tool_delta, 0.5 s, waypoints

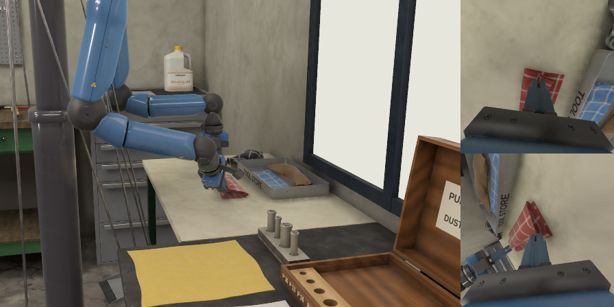R -18 454 1493, 23 69 69, -22 73 -65, 2. L -47 448 1721, 5 100 1, 98 -5 22, 4. Base. Camera 1289, 0 23 97, 100 -1 0

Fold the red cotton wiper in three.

R499505501500500500498 L500487517504500500503 B500500500
